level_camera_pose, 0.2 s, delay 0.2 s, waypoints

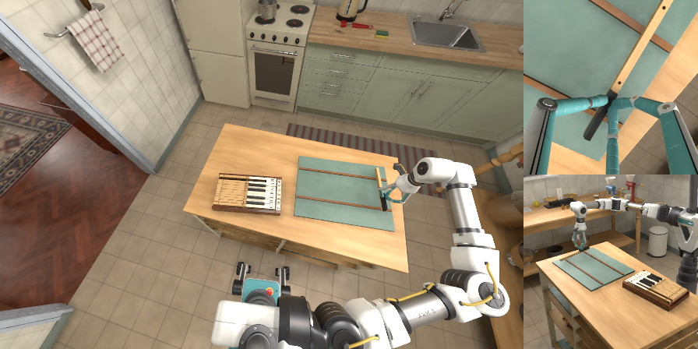R 592 840 332, 3 100 6, 99 -2 -17, 4, tips 0 -11 198, 3 6 197, -4 6 197. Base. Camera 911, -1 88 47, 100 1 0
R648710333503600506599498483004t500500500i500500500m500500500 B500500500

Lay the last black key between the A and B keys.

R639697334504599510599497483028t500526489i475481486m524482487 B500501501
